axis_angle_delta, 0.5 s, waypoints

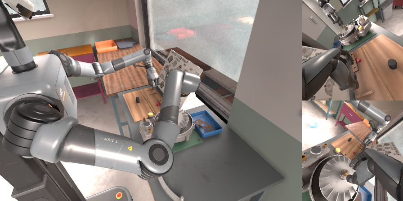R 562 23 175, 2 -1 -100, -8 100 -1, 26, tips 17 25 124, 25 68 125, 6 68 125, -13 40 67. L 578 377 105, 0 0 -100, -14 99 0, 17, tips 17 -23 107, 26 -70 109, 6 -44 75, -13 -41 67. Base. Camera 262 -575 702, 24 78 -58, 93 -35 -8

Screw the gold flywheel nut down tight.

right position: -0.1 0.1 -1.0; rotation: 0.02 0.02 -1.00 16.2; gripper: 2.6; thumb: 0.0 0.0 0.0; index: 0.0 0.0 0.0; middle: 0.0 0.0 0.0; ring: 0.0 0.0 0.0
left position: 0.0 0.0 0.0; gripper: 1.7; thumb: 0.0 0.0 0.0; index: 0.0 0.0 0.0; middle: 0.0 0.0 0.0; ring: 0.0 0.0 -0.1
base: 0.0 0.0 0.0
